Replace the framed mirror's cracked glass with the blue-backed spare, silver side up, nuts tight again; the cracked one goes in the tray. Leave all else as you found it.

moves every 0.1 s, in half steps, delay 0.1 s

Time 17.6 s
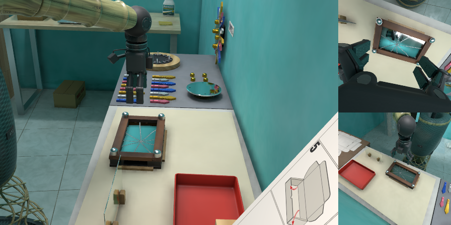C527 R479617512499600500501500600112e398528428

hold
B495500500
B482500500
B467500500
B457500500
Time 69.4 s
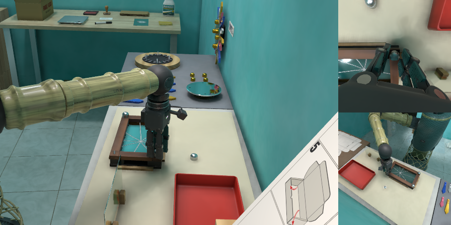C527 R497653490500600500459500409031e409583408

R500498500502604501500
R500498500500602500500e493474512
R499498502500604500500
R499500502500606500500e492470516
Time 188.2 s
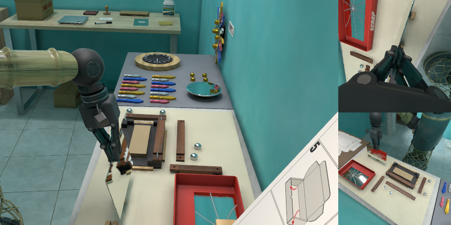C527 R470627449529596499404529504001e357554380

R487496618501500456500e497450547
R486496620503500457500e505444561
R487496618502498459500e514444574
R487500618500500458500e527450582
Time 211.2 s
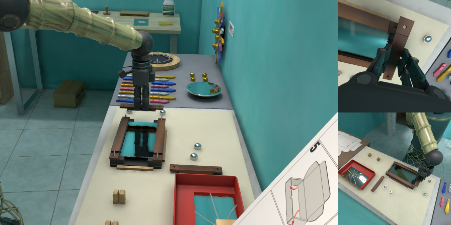C527 R480647557500600500502500600027e402545475

R506518487
R500514496
R500512500
R500512500
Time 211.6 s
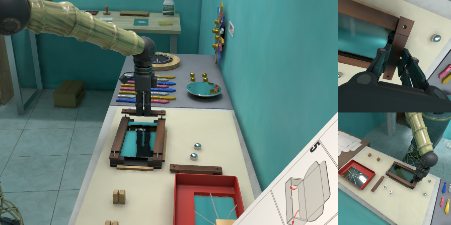C527 R481651553500600500502500600027e403546473

R500512500
R500510500e508508495
R500506500
hold
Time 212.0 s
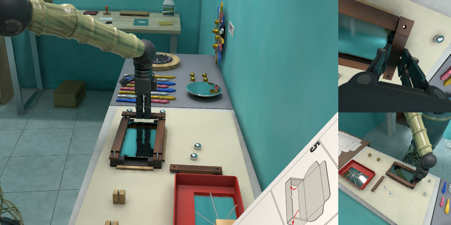C527 R481653553500600500502500600027e404548473

hold
hold
hold
R498502503
R497506505
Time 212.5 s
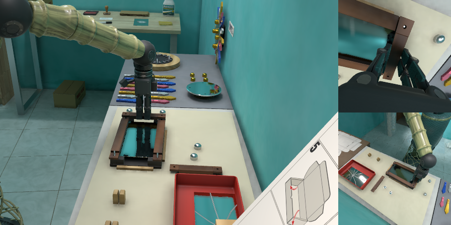C527 R481654553500600500502500600027e404548473

R497510505
R498512503
R498512503
R498510503
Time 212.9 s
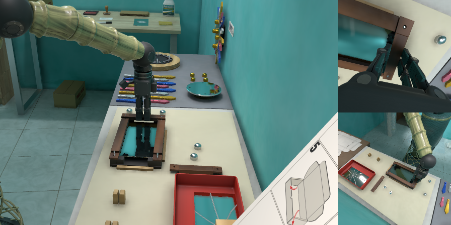C527 R481656553500600500503500600027e405548474

hold
hold
R500502504
hold
R500500500500500500500
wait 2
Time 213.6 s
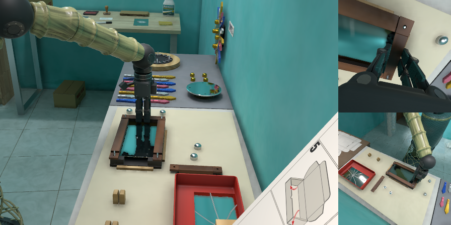C527 R481657553500600499503501600027e405548474

hold
R499500502500500500516
hold
hold
hold
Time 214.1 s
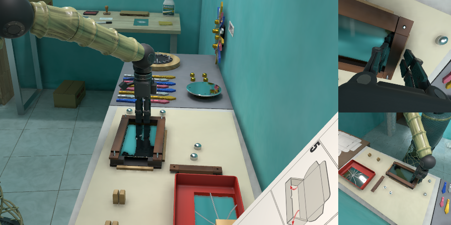C527 R481657553500600500503500600043e405549474

R500498500
R499486502
R501470503502500501500
R499452502
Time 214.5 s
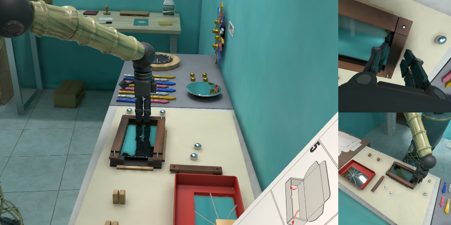C527 R481655554500600500503500600043e405548474

R500444500500498500500
R509458485498466499500e503504469
R525484463500424500500e528532438
R543502437500404500500e539548421
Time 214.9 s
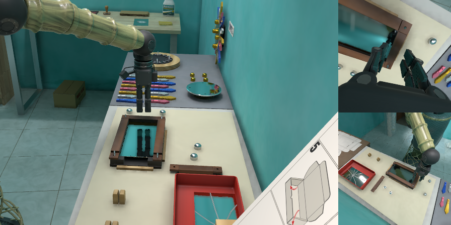C527 R482645552500600500484500599043e403546471

R551502423500400500500e536554417
R553500420500402500500e532554421
R553500420498406499500e526552429
R552502422498408499500e527558432
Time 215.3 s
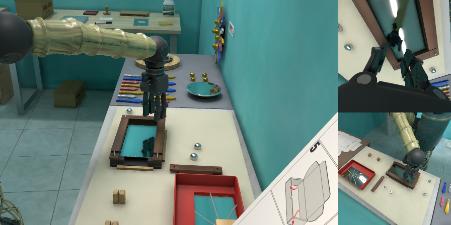C527 R494645535500600501421500561043e410557453

R551500423498410499500e525562436
R551500423498412499500e520556444
R549502427500412500500e516550454
R547500430500414500500e514544462
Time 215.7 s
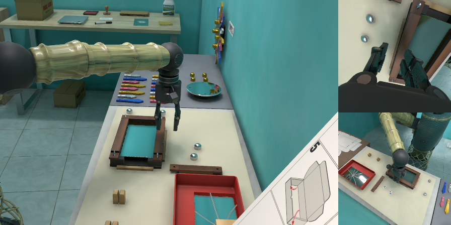C527 R505645518500600500400500497043e416570439

R548500429498416499500e513540468
R548500429498416499500e509538473
R548500429498414499500e509538477
R547500430498416499500e510536480
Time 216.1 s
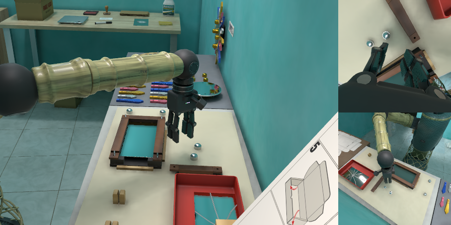C527 R516645502499600500422500437043e418580431

R546504432498416499500e511534486
R540526442498412499500e511540486
R532550454500412500500e512548484
R520544470500436500500
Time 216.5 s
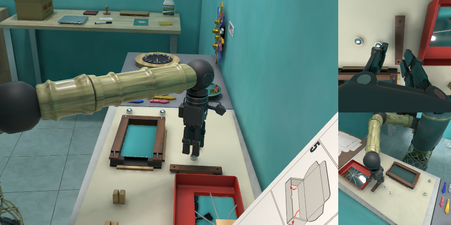C527 R525649488500600500477500403043e421588427

R507518488499474497500
R499500502499494497500
R498496503
hold
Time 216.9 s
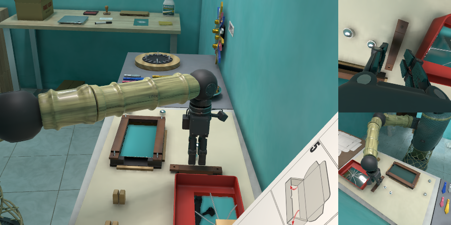C527 R527653485500600500497500400043e422593425

hold
hold
hold
hold
hold
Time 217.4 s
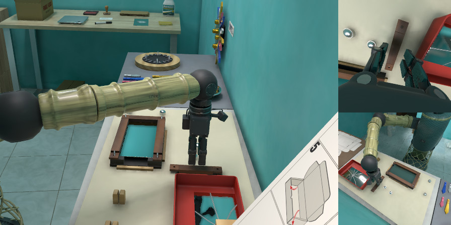C527 R527654485500600500497500400043e422593425

R501518503
R501536505
R501542503
R500536500
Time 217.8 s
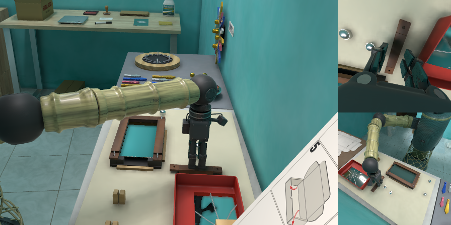C527 R527659486500600500497500400043e422594426

R500526500
R500516500
R500506500
hold
